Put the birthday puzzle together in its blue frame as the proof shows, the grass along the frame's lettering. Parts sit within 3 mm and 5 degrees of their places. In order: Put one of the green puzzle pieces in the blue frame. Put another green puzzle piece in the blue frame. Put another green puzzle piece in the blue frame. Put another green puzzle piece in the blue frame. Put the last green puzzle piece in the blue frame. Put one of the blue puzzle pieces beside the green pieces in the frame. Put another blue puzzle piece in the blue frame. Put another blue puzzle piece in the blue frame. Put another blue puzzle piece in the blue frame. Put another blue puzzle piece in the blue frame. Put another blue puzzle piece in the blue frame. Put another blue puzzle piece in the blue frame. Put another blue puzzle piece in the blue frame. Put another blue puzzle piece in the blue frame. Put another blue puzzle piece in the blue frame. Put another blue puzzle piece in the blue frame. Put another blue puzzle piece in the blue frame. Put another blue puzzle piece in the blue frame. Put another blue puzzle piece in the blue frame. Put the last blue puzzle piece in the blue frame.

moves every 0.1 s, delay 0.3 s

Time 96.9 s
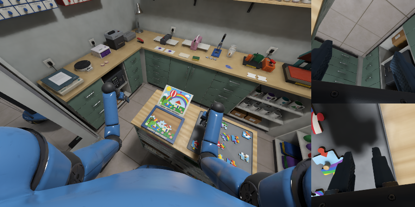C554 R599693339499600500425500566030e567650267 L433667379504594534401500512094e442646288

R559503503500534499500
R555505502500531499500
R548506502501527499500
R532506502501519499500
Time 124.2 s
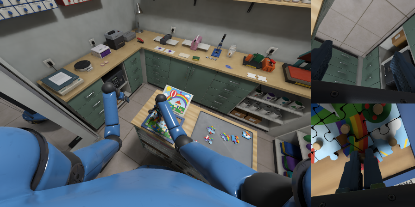C554 R509697360500600500435500576010e538640285 L433667379504594534401500512094e442646288

hold
hold
R500500500500500500520
hold
hold
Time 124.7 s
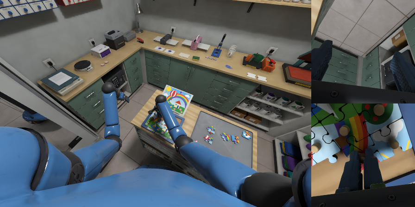C554 R509699360500600500435500576010e538640285 L433667379504594534401500512094e442646288

hold
hold
hold
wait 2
R500498500
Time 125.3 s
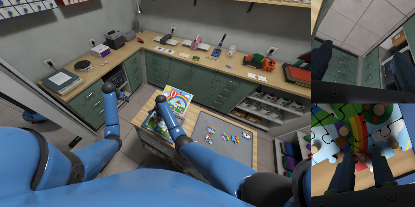C554 R509699360500600500435500576030e538640285 L433667379504594534401500512094e442646288

R500495500
R502491498
R507488496
R518488491500498500500
R532491484500495500500
R544494478500493500500
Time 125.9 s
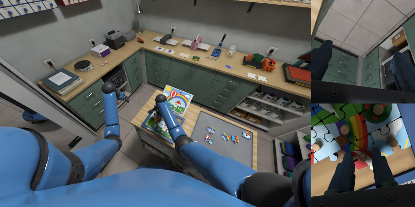C554 R510697360500600500435500576030e538640285 L433667379504594534401500512094e442646288

R551498474500493499500
R553500472500492499500
R553500472499492500500
R553500473499492500500
